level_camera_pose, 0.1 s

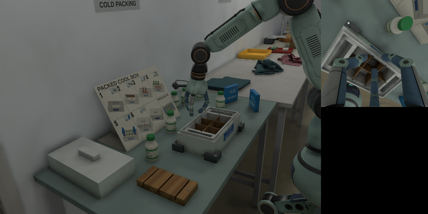R 119 429 991, -10 99 9, 41 -4 91, 40, tips 0 -28 147, 24 14 147, -24 14 146. Base. Camera 566, -2 38 93, 100 6 0
R530607498490599509541496591040t500500500i500500500m500500500 B500500500

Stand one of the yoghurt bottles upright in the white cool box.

R519605506482597515529490595040
